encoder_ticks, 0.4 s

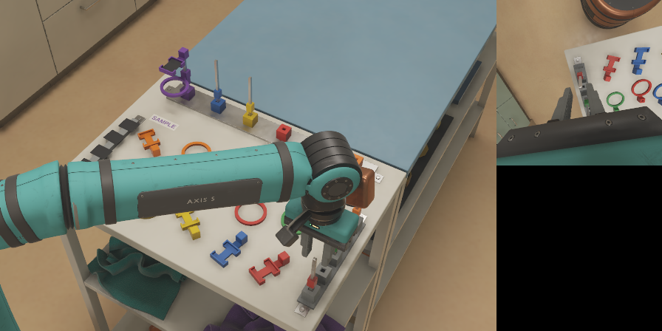R joints 24 -3 99 0 84 -45, 578 -226 148, 0 0 -100, -36 93 0, 27. Camera 101 -671 1089, 40 54 -74, 80 -60 -1
2316,2011,3177,2047,3003,1539,27

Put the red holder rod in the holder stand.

2315,2013,3211,2045,2967,1540,27
